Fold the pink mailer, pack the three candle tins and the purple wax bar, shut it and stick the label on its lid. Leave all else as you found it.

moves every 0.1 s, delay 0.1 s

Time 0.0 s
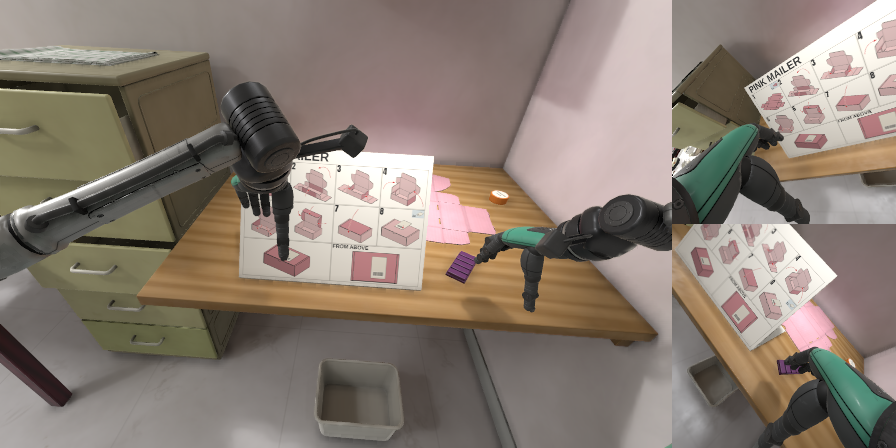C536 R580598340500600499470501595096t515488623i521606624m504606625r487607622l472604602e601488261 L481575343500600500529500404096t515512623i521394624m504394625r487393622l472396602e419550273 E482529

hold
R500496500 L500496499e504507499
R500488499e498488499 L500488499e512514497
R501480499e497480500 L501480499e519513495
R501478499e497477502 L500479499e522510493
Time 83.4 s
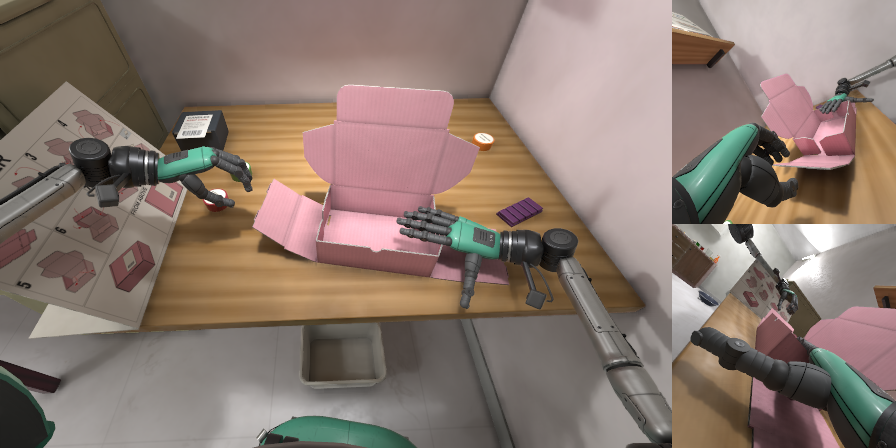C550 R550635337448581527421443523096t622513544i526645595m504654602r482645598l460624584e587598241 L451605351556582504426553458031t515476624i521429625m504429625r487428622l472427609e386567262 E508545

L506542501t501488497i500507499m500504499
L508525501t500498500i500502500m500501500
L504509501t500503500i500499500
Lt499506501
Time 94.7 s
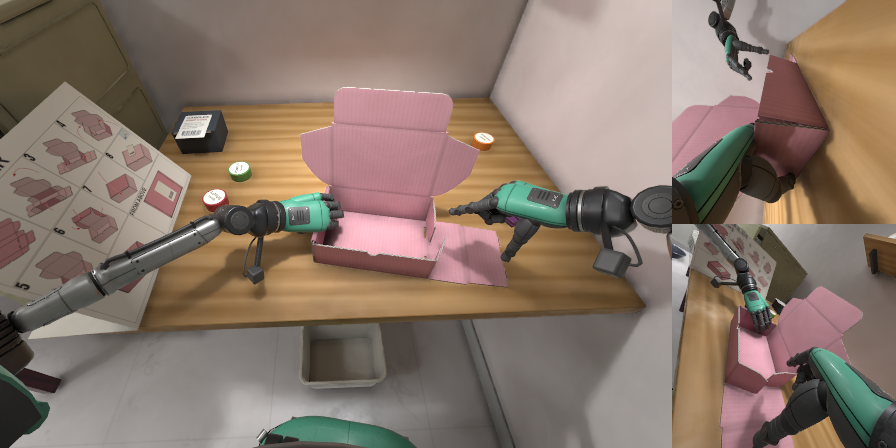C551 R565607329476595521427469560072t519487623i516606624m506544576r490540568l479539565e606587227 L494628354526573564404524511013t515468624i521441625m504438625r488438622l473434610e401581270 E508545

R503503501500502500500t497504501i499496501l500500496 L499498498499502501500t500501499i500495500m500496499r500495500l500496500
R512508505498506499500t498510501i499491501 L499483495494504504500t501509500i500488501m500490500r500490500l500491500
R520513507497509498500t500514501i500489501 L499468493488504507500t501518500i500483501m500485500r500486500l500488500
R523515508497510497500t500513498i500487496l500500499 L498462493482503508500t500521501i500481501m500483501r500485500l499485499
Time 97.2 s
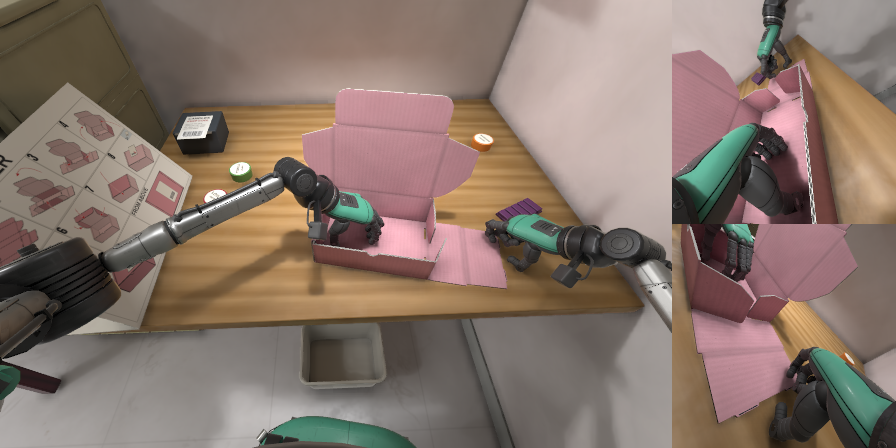C550 R588634337492598518451481585023t515521606i516574607m506544574r490540566l479539560e603590227 L510631342501600502402501480062t515494624i521416625m504416625r487415622l472413609e419579289 E508545

R488502502t503496501 Lt500493501
R491499502 Lt500492501i499498501
R496495502 Li499498500
R497490502t503501500 Lt500495500
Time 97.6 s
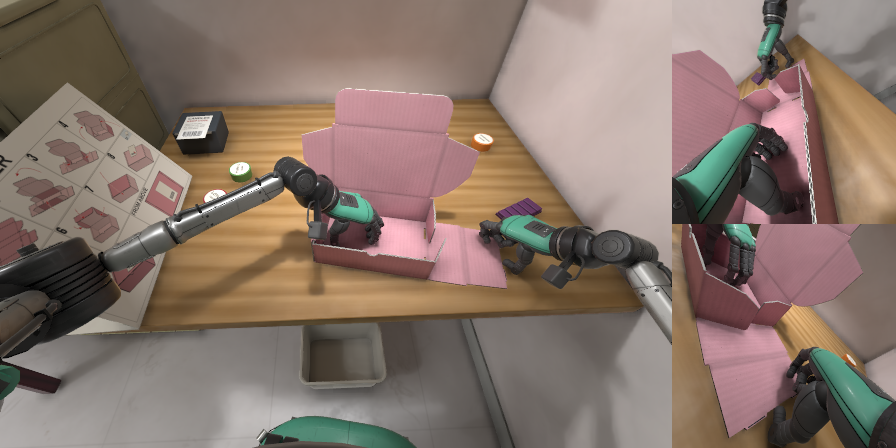C550 R584634337492598517452481586028t515516607i516574607m506544574r490540566l479539560e602591226 L510630342501600502402501480062t515493625i521417625m504416625r487415622l472413609e419579289 E508545

R496485503 Lt500494500i499501500m500501500
R493481504t504503499 Lt500490500i500504500m500502500
R489480504t504503498 Lt501487500i500505500m500502500
R486481505t504504498 Lt501488500i500504500
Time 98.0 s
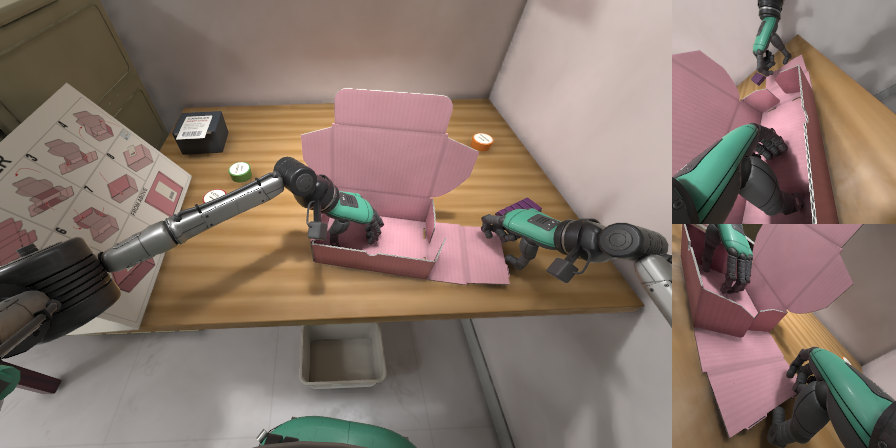C550 R583628337492598518452481586028t516516608i516574607m506544574r490540566l479539560e603590226 L510631342501600502402501480062t515494624i521417625m504417625r487415622l472413609e419579289 E508545

R486486505t505504498 Lt501489500i500503500m500501500
Rt504504498 Lt500490500
R499501502t504504498 Lt500491500i500502500
R512507500 Lt500492500
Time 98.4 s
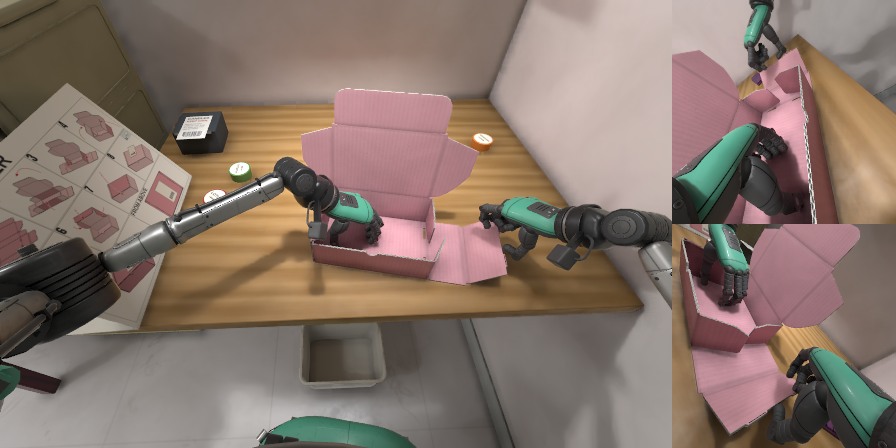C550 R580622337492598518452481586026t517518606i516574607m506544574r490540566l479539560e604589228 L510631342501600502402501480062t515494624i521417625m504417625r487415622l472413609e419579289 E508545

R521515499 Lt500493500i500501500m501500500
R521527499t499499501 Lt500494500
R514531499t497498501 Lt500495500
R506520501t497498501 Lt500496500i500501500
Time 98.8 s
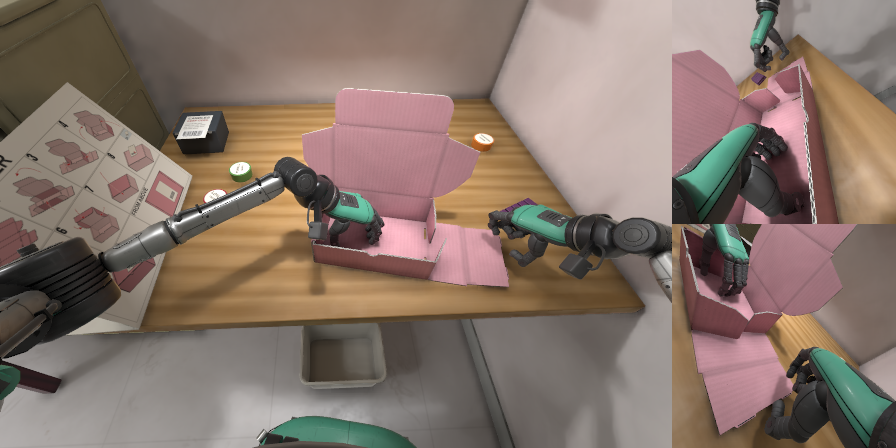C550 R586626336491598517452480586023t520521605i516574607m506544574r490540566l479539560e605589226 L510631342501600502402501480062t515494624i521416625m504416625r487415622l472413609e419579289 E508545

Rt497499501 Lt500496501
Li499500501m500499501
R500501502
R496496499499497501500
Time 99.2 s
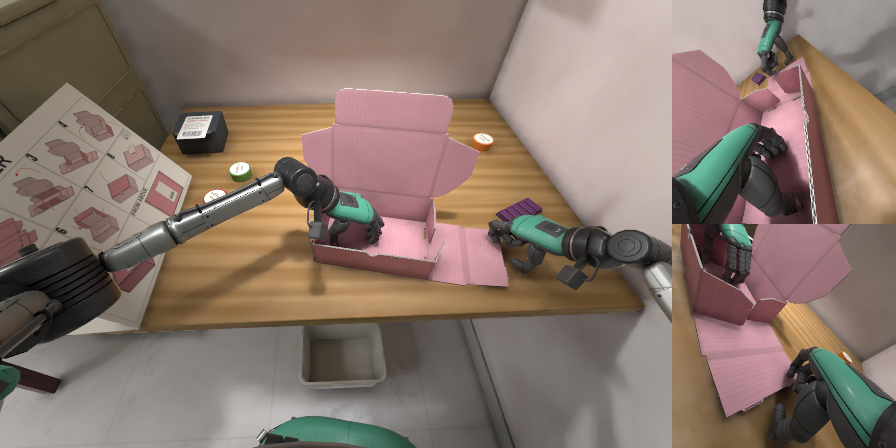C550 R588633336491598518452480586025t516519606i516574607m506544574r490540566l479539560e604590225 L510631342501600502402501480062t515494624i521417625m504417625r487415622l472413609e419579289 E508545

R486485492496490503500 Lt500495500
R477474486494484505500 Lt500494500i500501500
R473470484493481506500
R472469484493480506500
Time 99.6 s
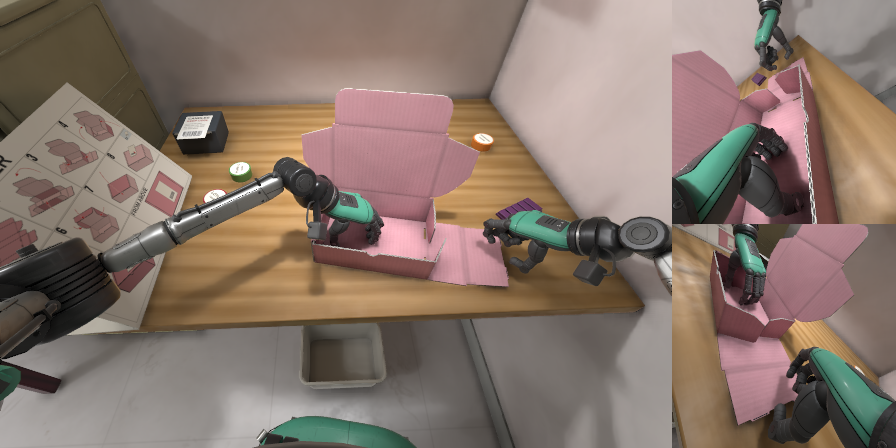C550 R581625331484598510440482578025t516519606i516574607m506544574r490540566l479539560e606588226 L510631342501600502402502480062t515494624i521417625m504417625r487415622l472413609e419579289 E508545

R472469483493480506500 Lt500495501i499500500
R472470483492480506500 Lt500496501
R472470483492480507500
R477481488493483506500
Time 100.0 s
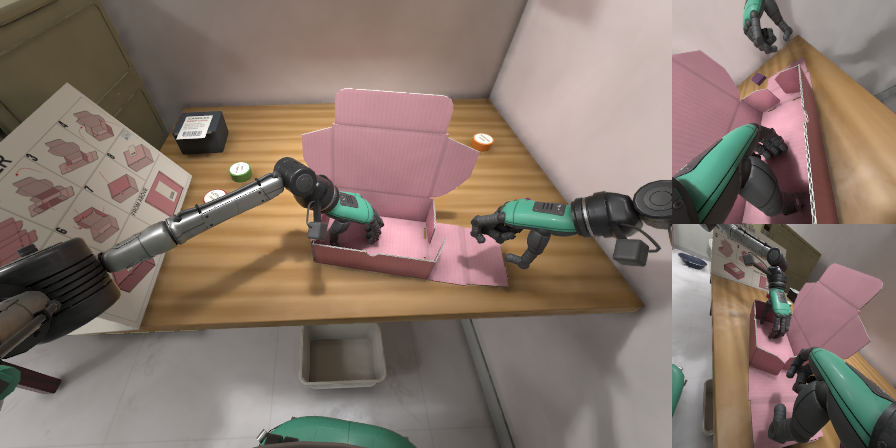C550 R570614323477597497424483563025t516519606i516574607m506544574r490540566l479539560e608585231 L510631342501600502402502480062t515494624i521417625m504417625r487415622l472413609e419579289 E508545

R487508497496490503500 Lt500495500
R497532506
R501542509 Lt500494500i500501500
R498536511 Lt500495500
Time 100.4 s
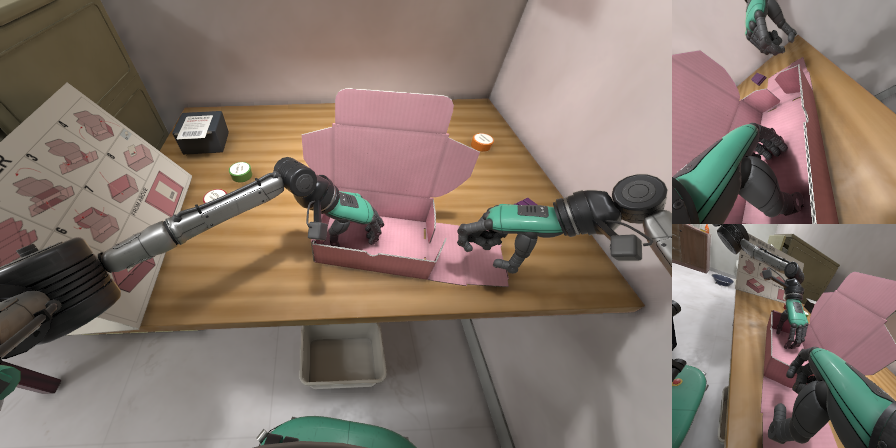C550 R564615320473596488416483551025t516519606i516574607m506544574r490540566l479539560e606586236 L510631342501600502402502480062t515494624i521417625m504417625r487415622l472413609e419579289 E508545

R487520515
R478506518 Lt500496501i499500500m500499500
R475500515
R477500509
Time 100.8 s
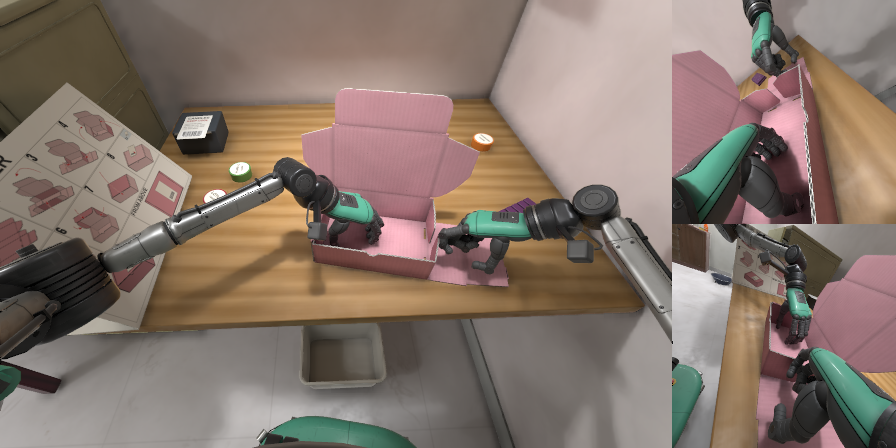C550 R558624326473595487416483551025t516519606i516574607m506544574r490540566l479539560e601589240 L510631342501600502402502480062t515494624i521417625m504417625r487415622l472413609e419579289 E508545

R477501503
R477502499
R478502495 Lt500495500
R481502491
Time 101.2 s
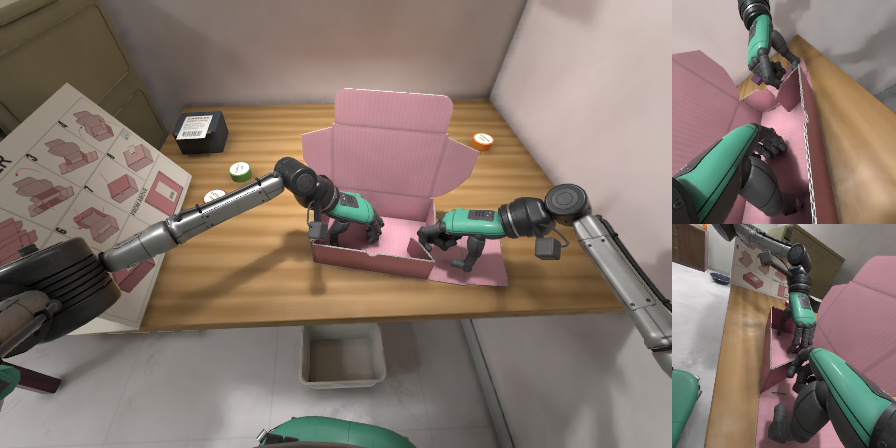C550 R549624326473596488416483551025t516519606i516574607m506544574r490540566l479539560e598590242 L510631342501600502402501480062t515494624i521417625m504417625r487415622l472413609e419579289 E508545

R483502489
R488503490
R494502495 Lt500496501
Li500500501
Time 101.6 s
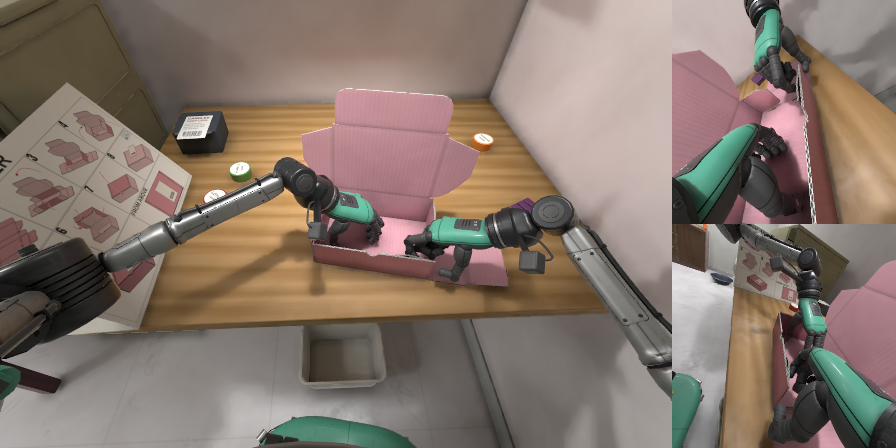C550 R542624321473596488416483551025t516519606i516574607m506544574r490540566l479539560e597592238 L510631342501600502402501480063t515494624i521417625m504417625r487415622l472413609e419579289 E508545

R499501501
hold
Lt500494500
Lt500493500i500501500m500501500
Lt500492500
R500495497i500501501 Lt500493501
R502478488 Lt500494501i500501500
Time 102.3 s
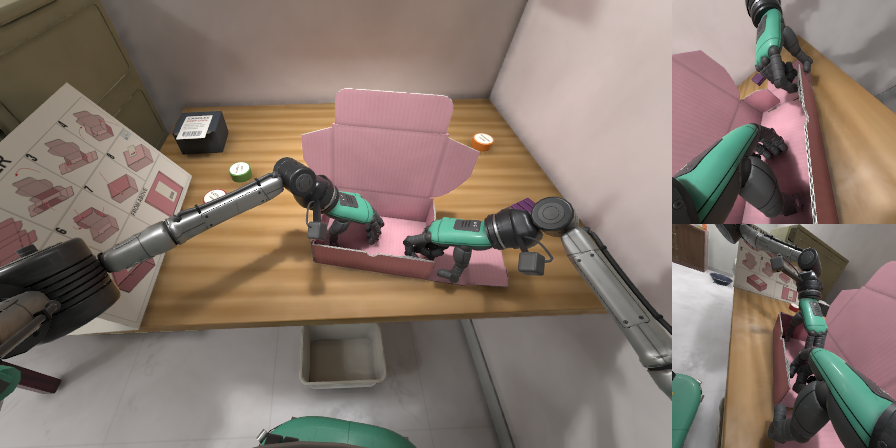C550 R542624321473595488416483551025t516519606i516574607m506544574r490540566l479539560e597592238 L510631342501600502402502480063t515494624i521417625m504416625r487415622l472413609e419579289 E508545

R508465479i500499500 Lt500495501i499500500
R518465471 Lm500499500
R524475475
R516488487i500499499 Lt500494500
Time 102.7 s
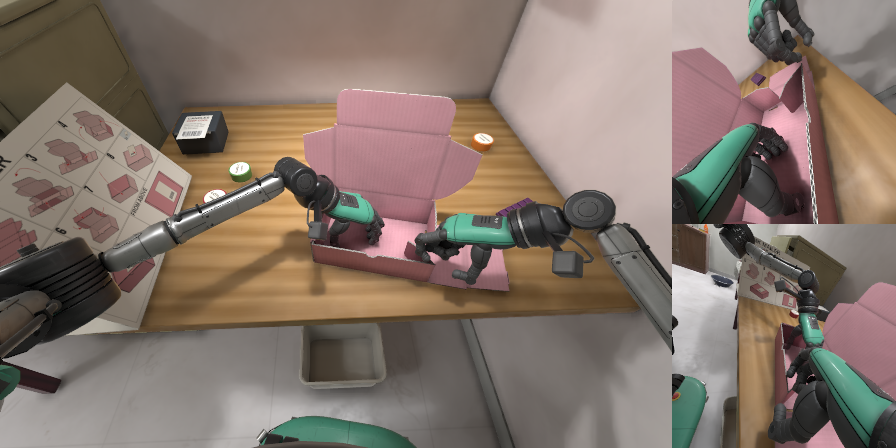C550 R546613313473596488416483551025t516519606i516575608m506544574r490540566l479539560e604589232 L510631342501600502402501480063t515494624i522417625m504416625r487415622l472413609e419579289 E508545

Lt500493500i500501500m500501500
hold
Lt500494501
Lt500495501
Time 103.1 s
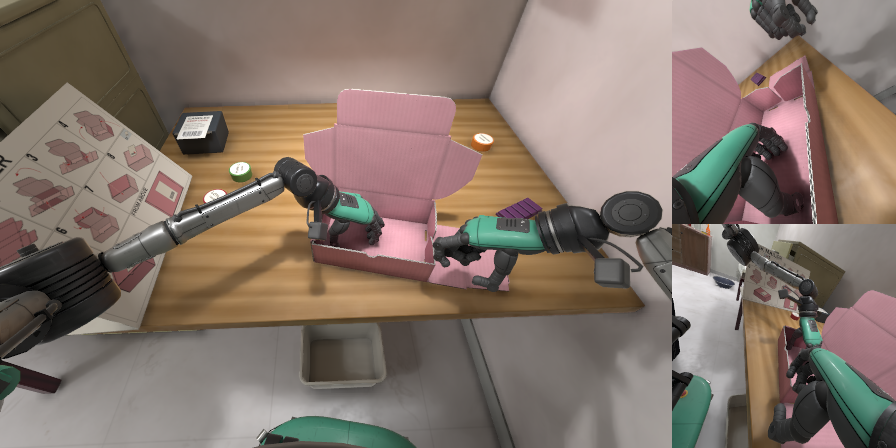C550 R550609309473595488416482551025t516519606i516574607m506544574r490540566l479539560e607587228 L510631342501600502402501480063t515494624i522417625m504416625r487415622l472413609e419579289 E508545

Li499500501m500500501
R501501503
R501500503 Li499500500
Lt500494500
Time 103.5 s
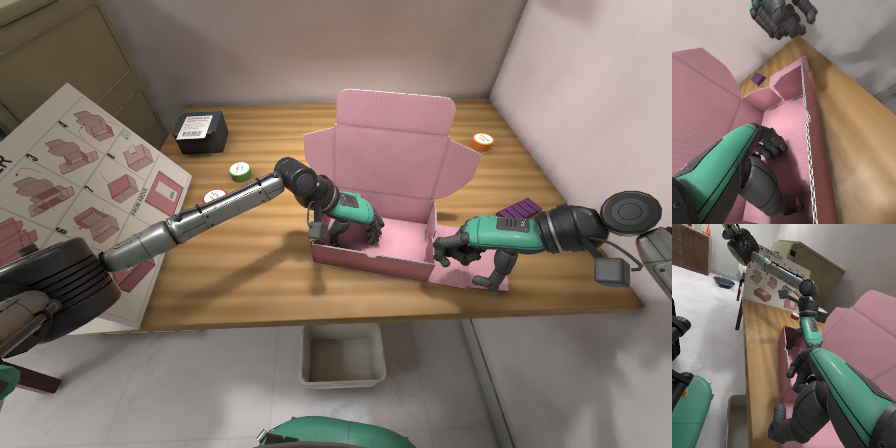C550 R550610309473595488416483551025t516519606i516574607m506544574r490540566l479539560e607587228 L510631342501600502402501480062t515494624i522417625m504417625r487415622l472413609e419579289 E508545

Li499501500
hold
R501501503 Lt500495500
R506502511502508498500 Li500500501
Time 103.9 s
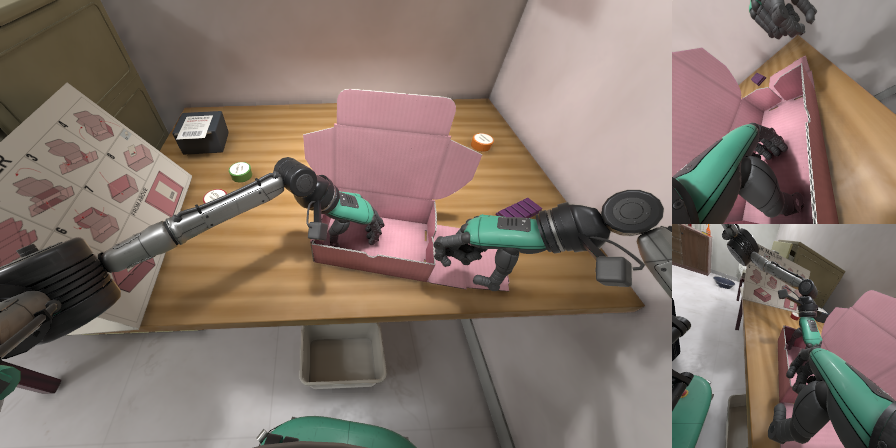C550 R550609309473595488416483551025t516519606i516574607m506544574r490540566l479539560e607587228 L510631342501600502402501480062t515494624i521417625m504417625r487415622l472413609e419579289 E508545

R513503521505518495500
R517504527507524493500 Lt500496501
R518505528508525493500e498503489
R521505529508525493500e496506491
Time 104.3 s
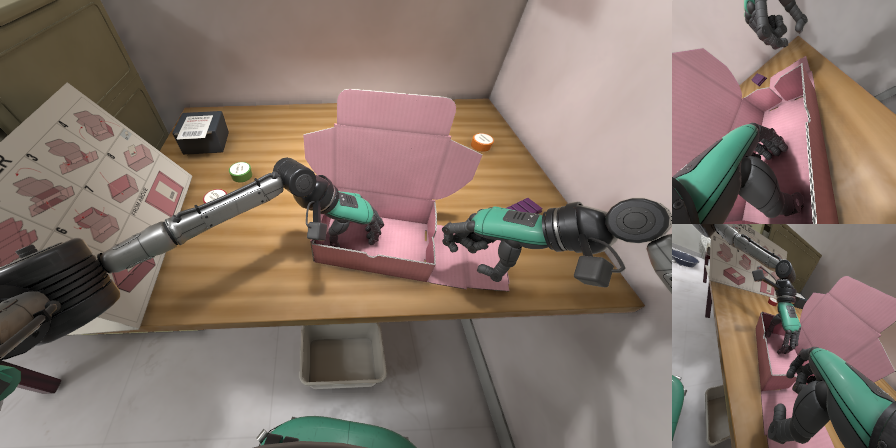C550 R556610318479598501430484569025t516519606i516574607m506544574r490540566l479539560e608586225 L510631342502600502402502480062t515494624i521417626m505417625r487415622l472413609e419579289 E508545

R524507530508525493500
R532511528506519494500
R541516524504512496500 Lt500495501
R547519519 Lt500494501
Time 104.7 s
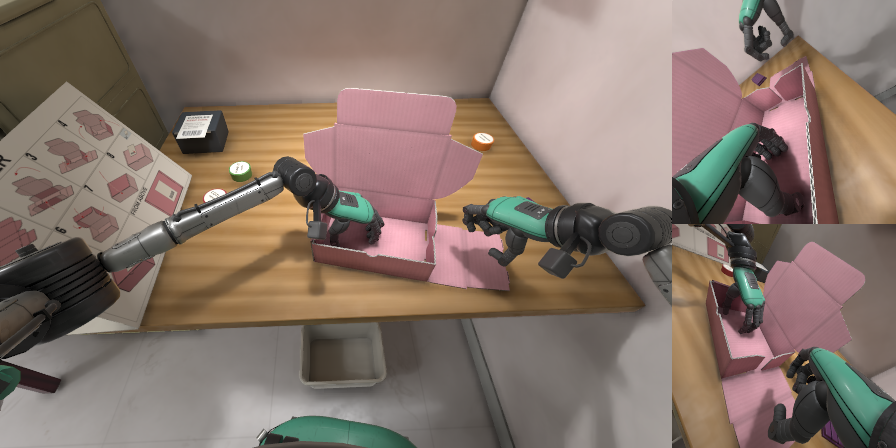C550 R568613329489598516452481586025t516519606i516574607m506544574r490540566l479539560e606588223 L510630342502600502402502480062t515494624i521417626m505417625r487415622l472413609e419579289 E508545

R548522516 Li499501500
R538531513500501499500 Lt500492500m499500500
R524541509 Lt500490500i499502500m500501500
R511533505
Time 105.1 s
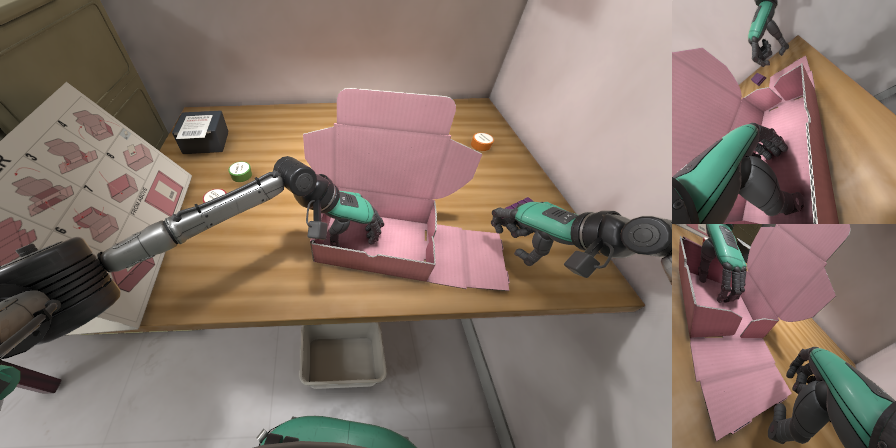C550 R584622334491598517455480587025t516519606i516574607m506544574r490540566l479539560e607587223 L510630342501600502402501480062t515494624i521417626m504417625r487415622l472413609e419579289 E508545

R504515503 Lt500491500i500502500
R500504502 Lt500492500
Li500501500
Lt500493500
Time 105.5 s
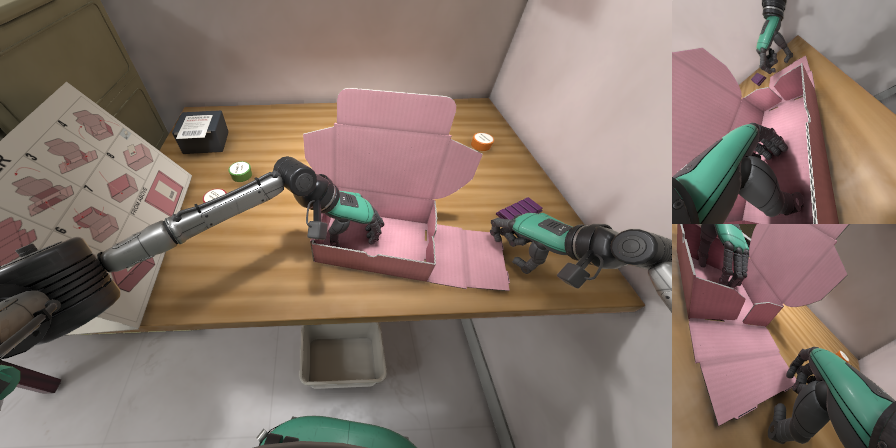C550 R588630335492598517455481587025t516519606i516574607m506544574r490540566l479539560e606588224 L510630342501600502402502480062t515494624i521417625m505417625r487415622l472413609e419579289 E508545

R500501502 Lt500494500m499500500
Lt500495500i499500500
R500501502
Lt500496501
Lm500499500
hold
Li500499500
R499505502
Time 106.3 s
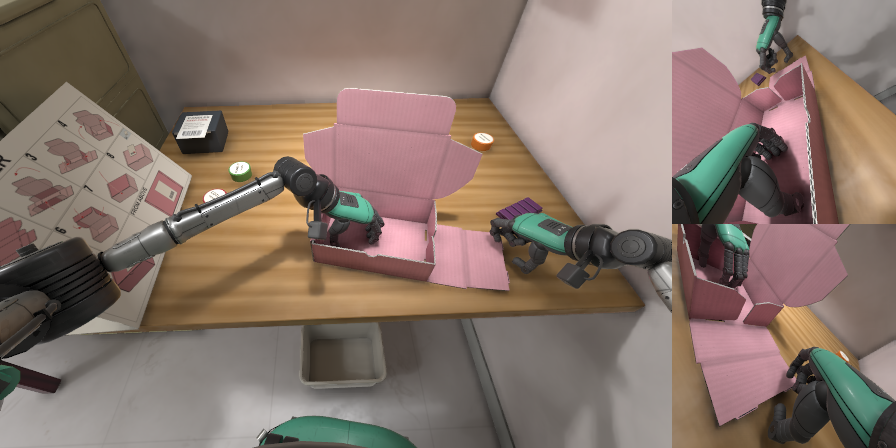C550 R587630334492598517455481587025t516519606i516574607m506544574r490540566l479539560e606588223 L510630342501600502402501480063t515494624i521417625m504417625r487415622l472413609e419579289 E508545

R499514502 Lt500495500i500500501
R496518502
R490513504
R488504504t501500500
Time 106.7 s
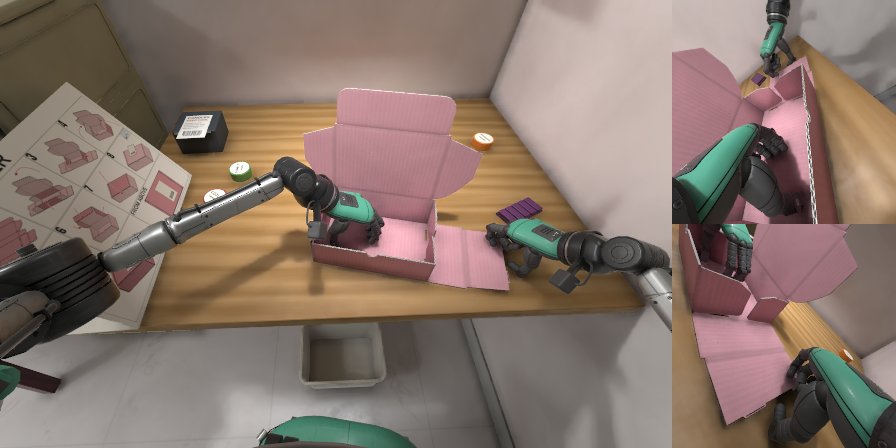C550 R586634335492598518455481587024t515520606i516574607m506544574r490540566l479539560e604589224 L510630342502600502402502480063t515494624i521417625m504416625r487415622l472413609e419579289 E508545

R491500503 Lt500496501
R496493503
R496481503 Li500499500
R493471504t502500500 Lt500494501i499500500
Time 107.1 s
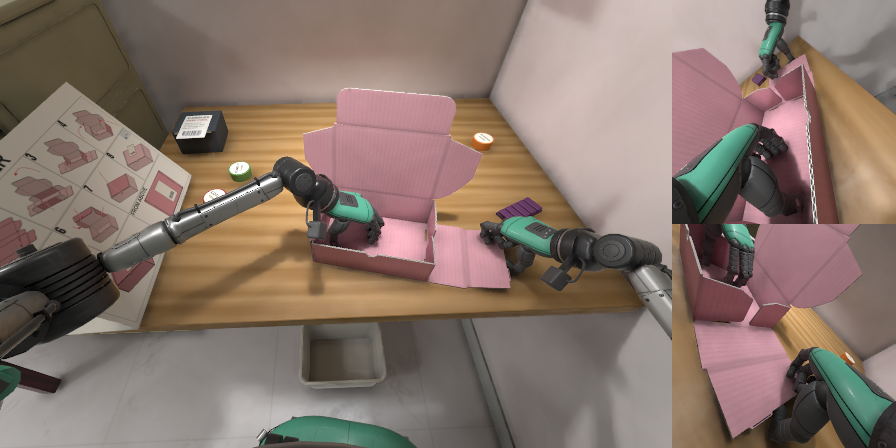C550 R583632335492598517455481587025t516519606i516574607m506544574r490540566l479539560e604590224 L510630342502600502402502480063t515495624i521418626m504416625r487415622l472413609e419579289 E508545

R489464505 Lt500492500m500501500
R484461506 Lt500492500i499501500
R477461508 Lt500492500i500502500
R471463509 Lt500493500i500501500
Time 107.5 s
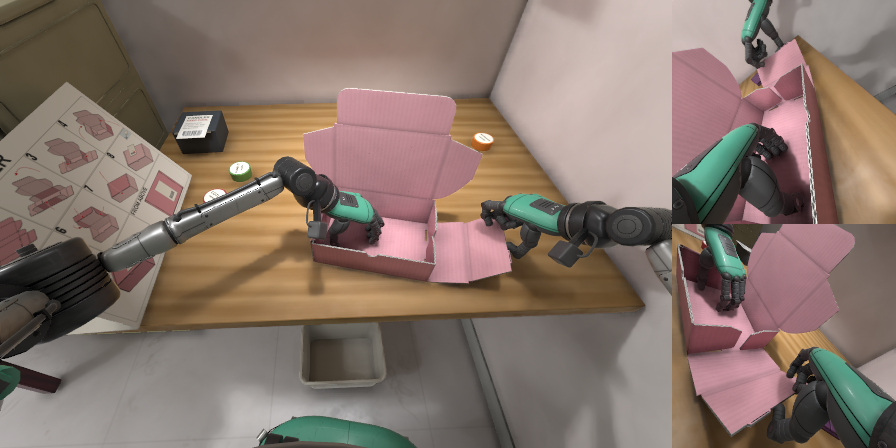C550 R578616336492598518455480587025t517519607i516574607m506544574r490540566l479539560e606587226 L510630342501600502402502480062t515494624i521417625m504416625r487415622l472413609e419579289 E508545

R465467510 Lt500494501
R460473511
R457479512e483507527 Lt500495500
R455486512 Lt500496500i499500500
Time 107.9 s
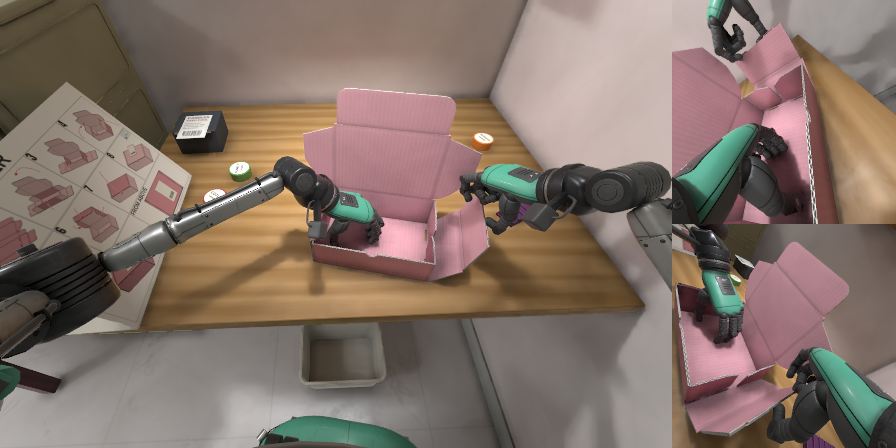C550 R562603340492598518455481587025t517519607i516574607m506544574r490540566l479539560e604588235 L510630342501600502402501480062t515494624i521417625m504417625r487415622l472413609e419579289 E508545

R456492512t500501500
R471493509
R503484502 Lt500496501m500499501
R524480497
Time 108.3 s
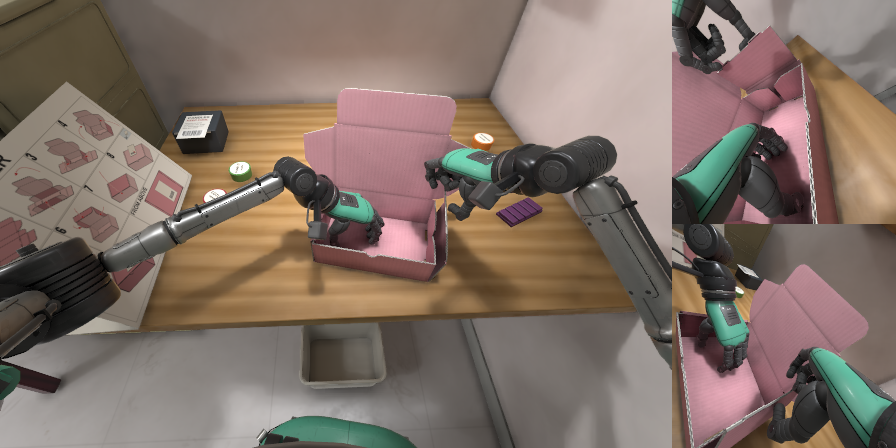C550 R548599343492598517455481587025t517519607i516574607m506544574r490540566l479539560e597590245 L510630342501600502402502480063t515494624i521417625m504417625r487415622l472413609e419579289 E508545

R521487498
Rt499500500
Lm500499500
hold
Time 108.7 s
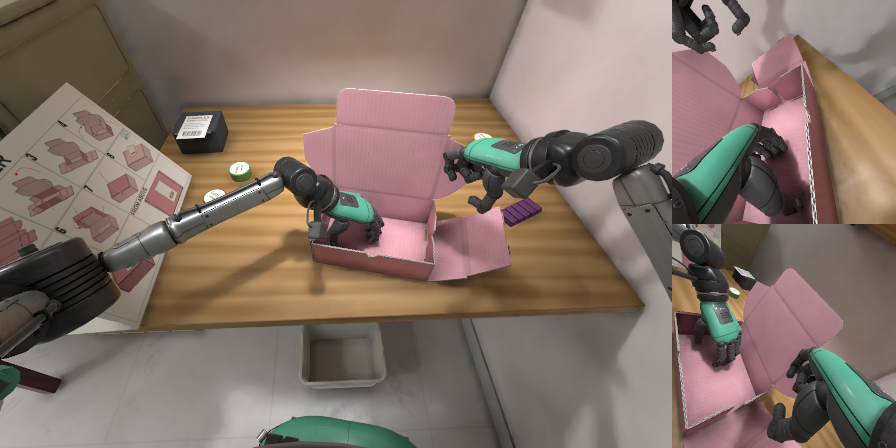C550 R555593341491598518455480587024t517520607i516574607m506544574r490540566l479539560e600587244 L510630342501600502402501480062t515495624i521417625m504417625r487415622l472413609e419579289 E508545

hold
hold
R500502503
hold
R500502503 Lt500495500
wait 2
Lt500496501
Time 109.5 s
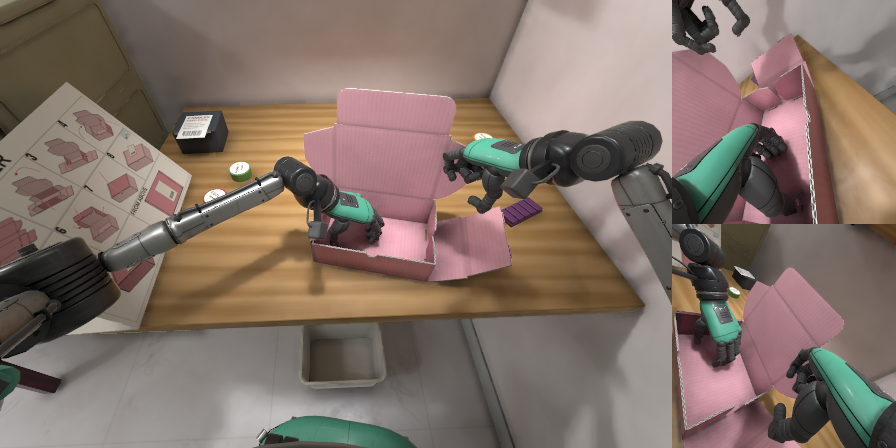C550 R555593341491598518455480587024t516520607i516574607m506544574r490540566l479539560e600588244 L510630342501600502402501480063t515494624i521417625m504416625r487415622l472413609e419579289 E508545

Rt501499502i500503504m500499502r500500501
Rt502492511i500511513m499501517r499498509l501499503
Rt501482517i501522517m498521540r498507535l502498519
Rt499473513i503523511m498545544r495538553l498518543
Rt499478505i505517503m499554531r497563543l493553542
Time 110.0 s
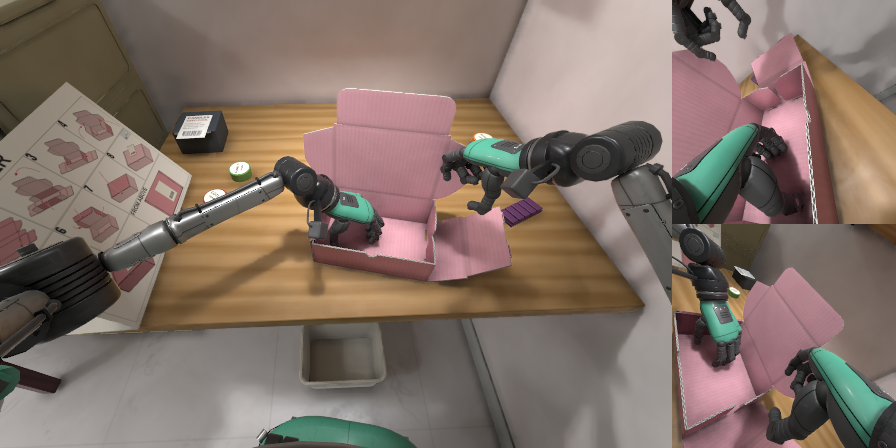C550 R555593341491598518455480587041t518511618i516588622m505546596r490538580l480536566e600588244 L510630342501600502402501480062t515494624i521417625m504417625r487415622l472413609e419579289 E508545

Rt498487500i504505501m500540511r498557518l490562521
Rt498495499i502503499m500522501r502525501l494545498
Rr501511498l500518494
hold
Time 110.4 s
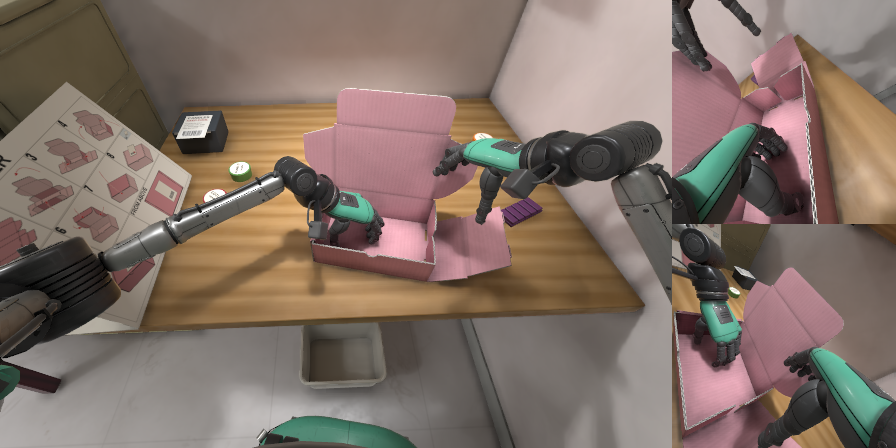C550 R555593341491598518455480587096t515489623i521603625m504602626r487601623l471597606e600588244 L510630342501600502402501480062t515494624i521417625m504417625r487415622l472413609e419579289 E508545

R505502500500498502500t500507501i500493501m500497499r500499499l501495503 Lt500495500
R522504488502491507500t500513502i500487502m500491500r500490500l500492504
R540505476504484512500t500515501i500484501m500488500r500489500l500491504
R550505471506482514500t500512500i500488500m500487500r500489500l500491503e516497456
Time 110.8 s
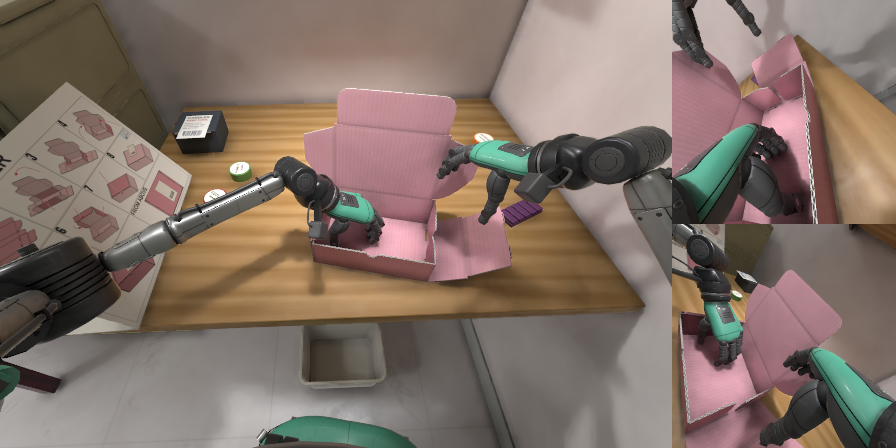C551 R558594339487597518451478584089t515495624i521598625m504602625r487600622l472597606e603587239 L510630342501600502402501480063t515494624i521417625m504416625r487415622l472413609e420579289 E508545

R551506473506484516500t500510500i500489500m500488500r500489500l500490502e505502464 Lt500496501
R550514479506489517500t500511500i500488500m500488500r500489500l500488501
R548523485505494517500t500512500i500488500m500488500r500488500l500488500
R543535489504498515500t500510500i500488500m500488500r500488500l500489500
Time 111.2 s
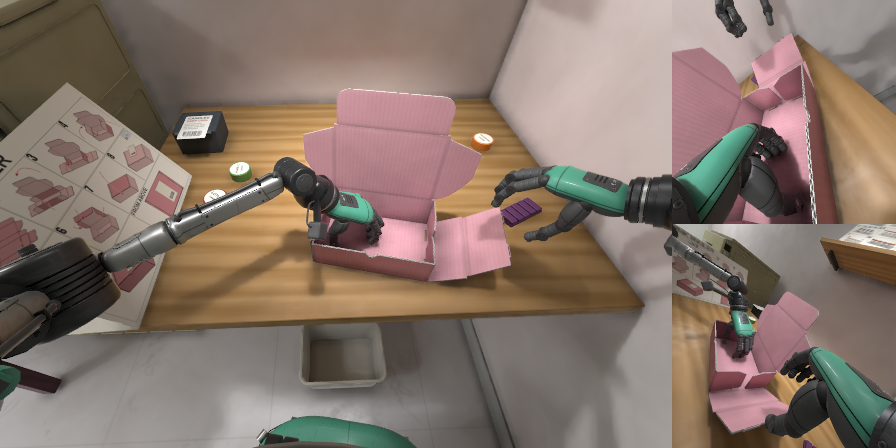C550 R578596327462590522441458569058t515510625i521581626m504585625r487586622l472584609e606588224 L510631342501600502402501480063t515494624i521417625m504416625r487415622l472413609e419579289 E508545

R532543493502500512500t500509500i500495500m500488500r500488500l500495500
R513550499501501507500t500508500i500495500m500495500r500495500l500495500
R498548503t500503500m500495500r500495500
R494530504m500499500
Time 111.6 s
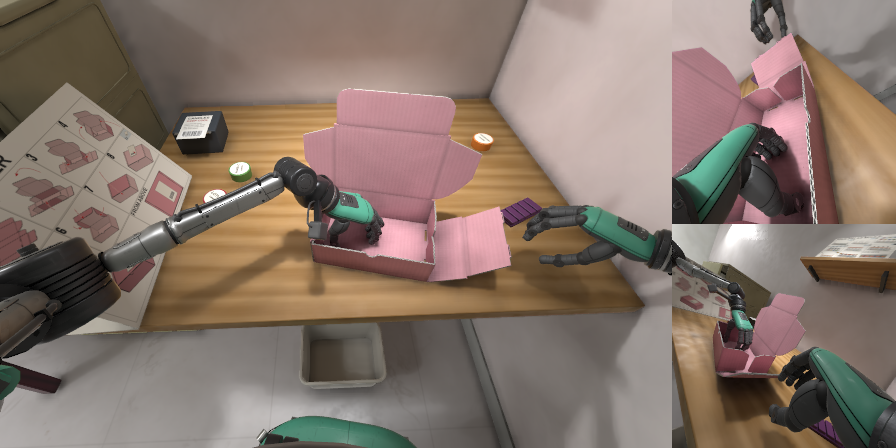C550 R590610323447581525448446566035t515521625i521571626m504572625r487572622l472574609e600593221 L510631342501600502402501480062t515494624i521417625m504417625r487415622l472413609e419579289 E508545

R498511503t501506498i500495499m500496499
Rt500502500i500499500m500498500
Ri500501500m500499500
hold
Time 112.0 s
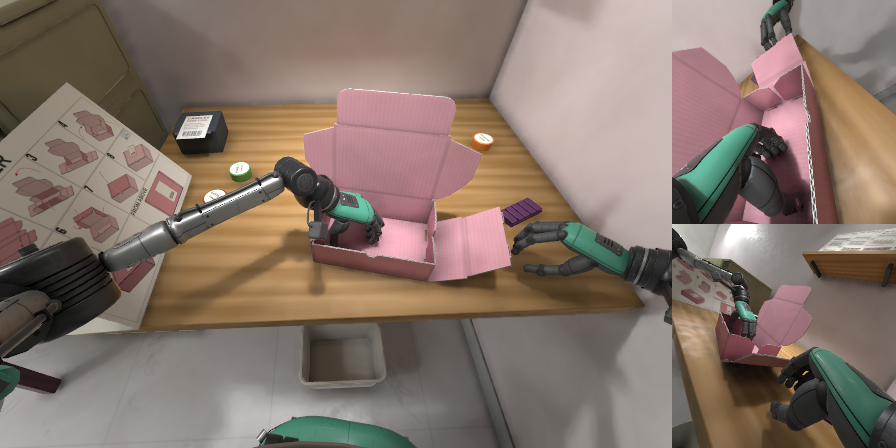C550 R589620324447581525449445566026t515526624i521567625m504568625r487569622l472571609e598595222 L510631342501600502402501480062t515494624i521417625m504417625r487415622l472413609e419579289 E508545

hold
R499500502
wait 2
R499500503
R491496505501497500500
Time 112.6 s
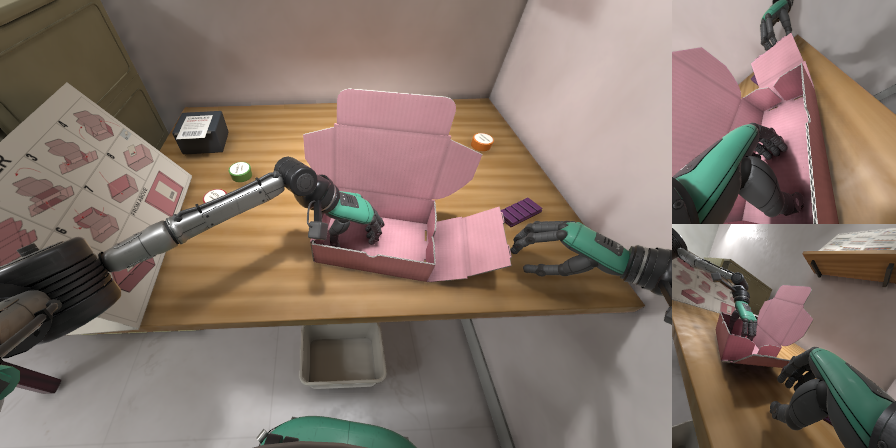C550 R589620324447581525449446566028t515525625i521568625m504568625r487569622l472571609e598595222 L510631342501600502402501480062t515494624i521417625m504417625r487415622l472413609e419579289 E508545

R481492507504494500500
R477489509505493500500
R477489509505493500500
R476489509505492500500
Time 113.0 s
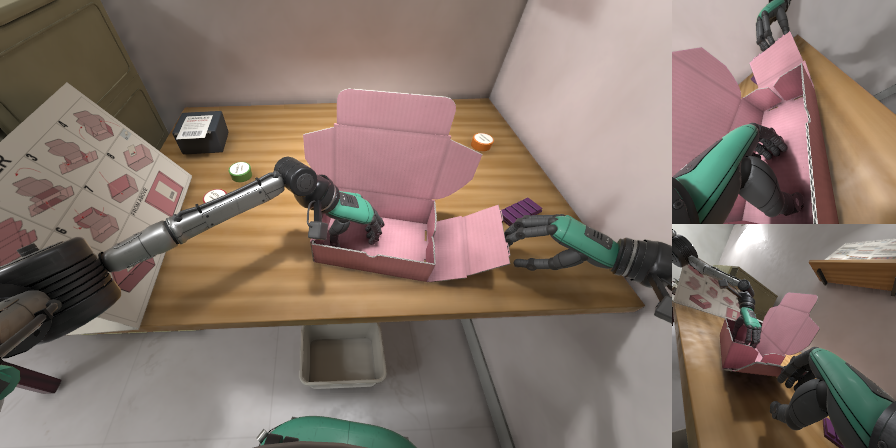C550 R582616325445580525445443560028t515525625i521568625m504568625r487569622l472571609e597595224 L510631342501600502402501480062t515494624i521417625m504417625r487415622l472413609e419579289 E508545

R475491509505492500500
R475493509505492500500 Lt500495501
R475495509505492500500
R474497510505492500500
